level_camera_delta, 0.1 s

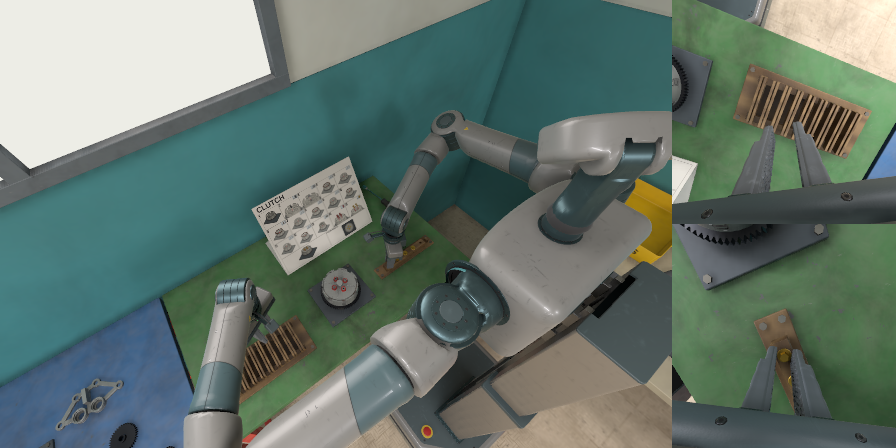R 123 1022 583, 0 100 0, -8 0 100, 19. L -263 867 281, 0 100 0, -44 0 -90, 25. Base. Camera 1065, -6 80 60, 100 8 0

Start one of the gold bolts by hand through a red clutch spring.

R500500500500500500481 L500500500 B500500500
